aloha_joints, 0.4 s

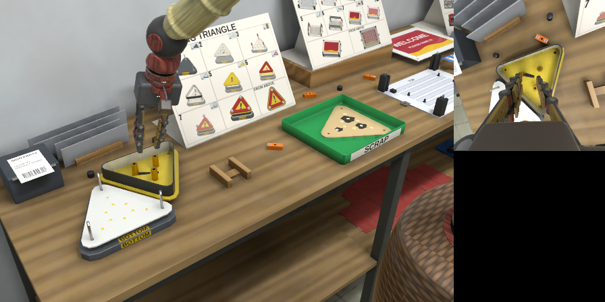R joints -22 24 40 66 0 33 40, 713 284 127, 27 11 -96, -29 -94 -19, 30. Torso joints 231. Base. Camera -140 688 709, 67 -50 -55, -60 -80 -1
[-0.391, 0.416, 0.689, 1.160, 0.008, 0.576, 0.705, 0.23, 0.231, 0.000, 0.000, 0.000]

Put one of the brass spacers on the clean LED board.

[-0.349, 0.702, 0.507, 0.912, 0.002, 0.985, 0.408, 0.23, 0.231, 0.000, 0.000, 0.000]
